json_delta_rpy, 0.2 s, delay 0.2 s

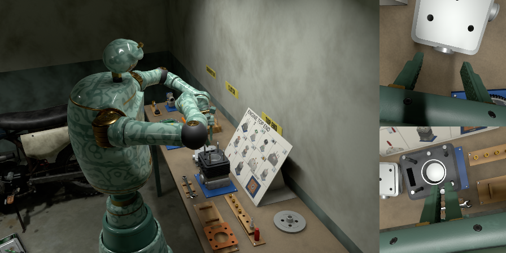R 407 -20 242, 36 10 -93, 27 -96 1, 8. L 404 308 79, 1 -26 -96, -100 -3 -1, 58. Base. Camera 380 -1330 976, -3 89 -45, 100 0 -6

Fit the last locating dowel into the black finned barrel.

{"right": {"position": {"x": -0.6, "y": 1.2, "z": -27.9}, "grip": 0.00}}
